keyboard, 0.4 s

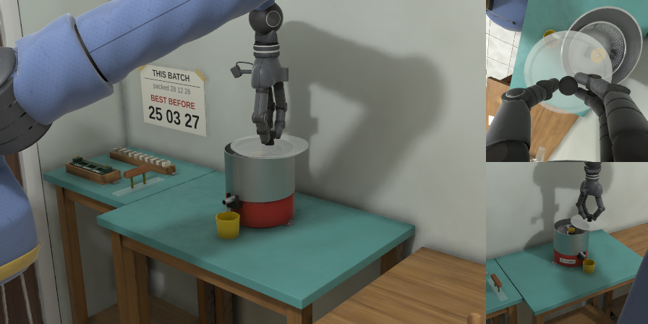R 46 435 1516, 0 100 -2, 35 2 94, 25, tips 0 -24 176, 15 22 178, -15 25 178. Camera 684, -1 32 95, 100 3 0

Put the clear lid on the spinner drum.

> a20 f6 w68 x15
